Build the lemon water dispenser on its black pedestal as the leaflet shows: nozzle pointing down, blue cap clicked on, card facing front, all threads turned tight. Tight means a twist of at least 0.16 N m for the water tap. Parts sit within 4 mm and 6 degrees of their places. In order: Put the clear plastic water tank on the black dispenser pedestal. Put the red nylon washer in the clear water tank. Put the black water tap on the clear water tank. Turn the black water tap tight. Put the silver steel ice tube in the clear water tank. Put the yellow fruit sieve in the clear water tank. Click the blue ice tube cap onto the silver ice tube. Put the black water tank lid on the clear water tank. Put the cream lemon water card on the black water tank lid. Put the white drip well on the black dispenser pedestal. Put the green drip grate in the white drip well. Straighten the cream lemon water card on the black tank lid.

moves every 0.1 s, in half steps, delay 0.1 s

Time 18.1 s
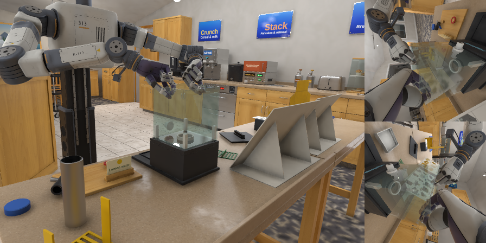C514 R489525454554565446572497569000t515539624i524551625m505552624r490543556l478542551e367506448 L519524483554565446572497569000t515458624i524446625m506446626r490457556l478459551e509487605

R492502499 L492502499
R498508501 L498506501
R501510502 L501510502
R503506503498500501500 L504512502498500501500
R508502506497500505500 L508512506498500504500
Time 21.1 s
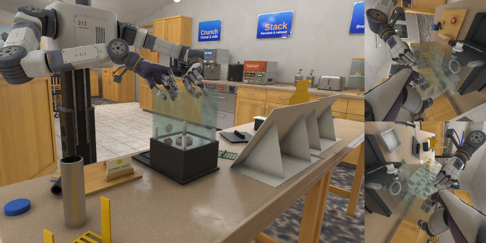C514 R490527455552565445573500569025t515526624i524567625m507567626r490540566l478539559e369506448 L520527484552565445573500569025t515473624i524433625m506433626r490460566l479461559e508489606

hold
hold
R497486503 L498484501
R495470504 L495468504
R494454505 L495454507
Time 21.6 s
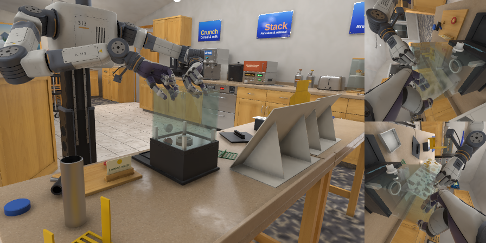C514 R490525455552565445572500569025t515526624i524567625m507567626r490540566l478539559e369505448 L520525484552565445573500569025t515473624i524433625m506433626r490460566l479461559e509488607

R494450508 L494450508
R494448508 L495450507
R495458507 L494458505
R497474503 L497474503
R500490500
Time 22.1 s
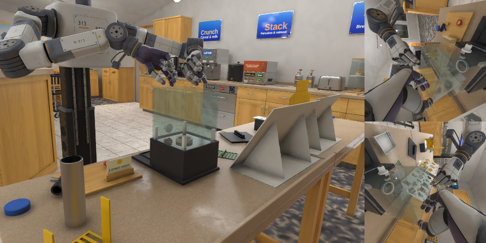C514 R488514457552565445573500569025t515526624i524567625m507567626r490540566l478539559e370501446 L518514485552565445573500569025t515473624i524433625m506433626r490460566l479461559e509484608

hold
hold
hold
Rt500499501i499502501m500500499
Rt500491502i498511502m499492494
Rt500478502i496525502m499479476
